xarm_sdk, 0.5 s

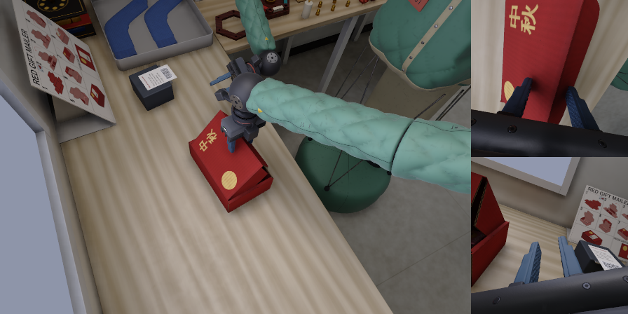R 713 -210 911, 100 6 -3, 7 -85 53, 27. L 760 28 947, 3 1 -100, -100 -6 -3, 51. Base. Camera 1031 411 1694, -28 -41 -87, -87 49 5
right.set_servo_cartesian([712.8, -210.3, 911.0, 93.5, -58.3, 90.7])
right.set_gripper_position(210)
left.set_servo_cartesian([760.3, 28.4, 947.5, -178.3, 0.3, -86.8])
left.set_gripper_position(396)
base.move(0.0, 0.0, 0.0)

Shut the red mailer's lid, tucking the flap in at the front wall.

right.set_servo_cartesian([727.4, -278.3, 894.4, 94.6, -38.0, 92.1])
left.set_servo_cartesian([752.0, 28.1, 925.5, -159.3, 0.4, -86.6])
left.set_gripper_position(340)
